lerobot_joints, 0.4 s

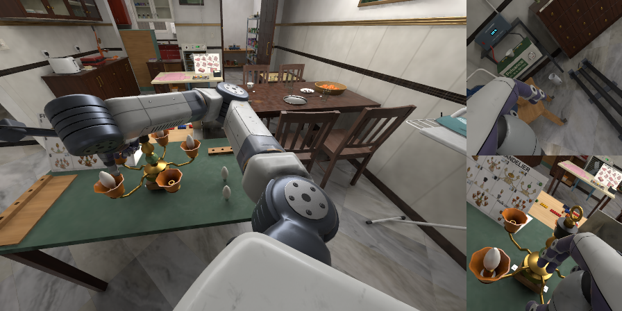R joints 100 49 -80 127 59 -112 116, 511 -210 1087, 26 7 -96, 70 -71 14, 46, tips 15 16 124, 24 78 125, 7 78 125, -10 40 66, -21 39 60. L joints 129 98 -105 112 65 -83 42, 448 551 1077, 8 4 -100, -86 -50 -9, 96, tips 15 10 124, 24 -101 126, 6 -104 125, -10 -40 66, -22 -39 59. Torso joints 652. Base. Head -63 40. Camera 89 -75 1374, 35 -68 -64, -89 -46 0
{"right_j1.pos": 100.3, "right_j2.pos": 48.5, "right_j3.pos": -80.3, "right_j4.pos": 126.7, "right_j5.pos": 59.2, "right_j6.pos": -111.7, "right_j7.pos": 115.8, "right_grip.pos": 48, "right_thumb_x.pos": 15.1, "right_thumb_y.pos": 16.5, "right_thumb_z.pos": 124.1, "right_index_x.pos": 24.1, "right_index_y.pos": 77.5, "right_index_z.pos": 125.2, "right_middle_x.pos": 6.6, "right_middle_y.pos": 77.5, "right_middle_z.pos": 125.2, "right_ring_x.pos": -10.0, "right_ring_y.pos": 39.9, "right_ring_z.pos": 65.8, "right_little_x.pos": -21.5, "right_little_y.pos": 39.3, "right_little_z.pos": 59.6, "left_j1.pos": 128.9, "left_j2.pos": 98.2, "left_j3.pos": -104.7, "left_j4.pos": 112.5, "left_j5.pos": 65.5, "left_j6.pos": -82.9, "left_j7.pos": 41.8, "left_grip.pos": 100, "left_thumb_x.pos": 14.9, "left_thumb_y.pos": 10.4, "left_thumb_z.pos": 123.5, "left_index_x.pos": 23.7, "left_index_y.pos": -100.9, "left_index_z.pos": 125.9, "left_middle_x.pos": 6.2, "left_middle_y.pos": -104.1, "left_middle_z.pos": 125.0, "left_ring_x.pos": -9.9, "left_ring_y.pos": -40.1, "left_ring_z.pos": 65.8, "left_little_x.pos": -21.6, "left_little_y.pos": -39.4, "left_little_z.pos": 59.3, "t1.pos": 651.8, "forward.pos": 0.0, "left.pos": 0.0, "turn_left.pos": 0.0, "pan.pos": -62.6, "tilt.pos": 39.7}

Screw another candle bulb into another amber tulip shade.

{"right_j1.pos": 100.2, "right_j2.pos": 48.6, "right_j3.pos": -80.3, "right_j4.pos": 126.6, "right_j5.pos": 59.2, "right_j6.pos": -111.6, "right_j7.pos": 115.7, "right_grip.pos": 48, "right_thumb_x.pos": 15.4, "right_thumb_y.pos": 16.4, "right_thumb_z.pos": 124.4, "right_index_x.pos": 24.0, "right_index_y.pos": 77.7, "right_index_z.pos": 125.2, "right_middle_x.pos": 5.8, "right_middle_y.pos": 77.6, "right_middle_z.pos": 125.2, "right_ring_x.pos": -10.1, "right_ring_y.pos": 39.8, "right_ring_z.pos": 65.4, "right_little_x.pos": -21.3, "right_little_y.pos": 39.3, "right_little_z.pos": 59.7, "left_j1.pos": 128.9, "left_j2.pos": 98.2, "left_j3.pos": -104.7, "left_j4.pos": 112.5, "left_j5.pos": 65.5, "left_j6.pos": -83.0, "left_j7.pos": 41.9, "left_grip.pos": 100, "left_thumb_x.pos": 15.0, "left_thumb_y.pos": 10.6, "left_thumb_z.pos": 123.5, "left_index_x.pos": 23.9, "left_index_y.pos": -104.1, "left_index_z.pos": 124.7, "left_middle_x.pos": 6.2, "left_middle_y.pos": -104.4, "left_middle_z.pos": 125.4, "left_ring_x.pos": -9.9, "left_ring_y.pos": -40.0, "left_ring_z.pos": 65.7, "left_little_x.pos": -21.3, "left_little_y.pos": -39.4, "left_little_z.pos": 59.4, "t1.pos": 651.8, "forward.pos": 21.3, "left.pos": 14.2, "turn_left.pos": -10.6, "pan.pos": -62.6, "tilt.pos": 39.7}
